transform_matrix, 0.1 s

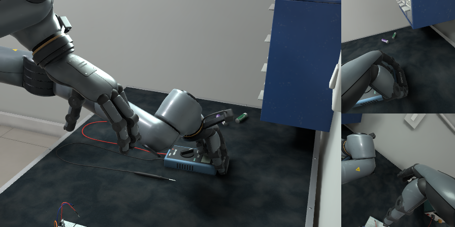R 622 95 220, 0 0 -100, 100 0 0, 96, tips 17 -13 122, 29 106 124, 6 107 125, -18 107 121. L 769 374 20, 38 5 -92, 23 -97 4, 25, tips 20 -19 123, 26 -74 124, 6 -45 64, -13 -42 57. Camera 934 -428 559, -30 84 -45, 94 35 1
right matrix: -0.001 1.000 0.002 0.622 1.000 0.001 0.002 0.095 0.002 0.002 -1.000 0.220; gripper: 0.096; thumb: 0.017 -0.013 0.122; index: 0.029 0.106 0.124; middle: 0.006 0.107 0.125; ring: -0.018 0.107 0.121
left matrix: 0.897 0.226 0.380 0.769 0.222 -0.974 0.054 0.374 0.382 0.036 -0.923 0.020; gripper: 0.025; thumb: 0.020 -0.019 0.123; index: 0.026 -0.074 0.124; middle: 0.006 -0.045 0.064; ring: -0.013 -0.042 0.057

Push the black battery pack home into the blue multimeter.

right matrix: -0.001 1.000 0.000 0.624 1.000 0.001 0.000 0.096 0.000 0.000 -1.000 0.219
left matrix: 0.905 0.233 0.357 0.769 0.233 -0.971 0.043 0.374 0.356 0.044 -0.933 0.010; gripper: 0.010; thumb: 0.019 -0.038 0.119; index: 0.025 -0.054 0.120; ring: -0.013 -0.041 0.058
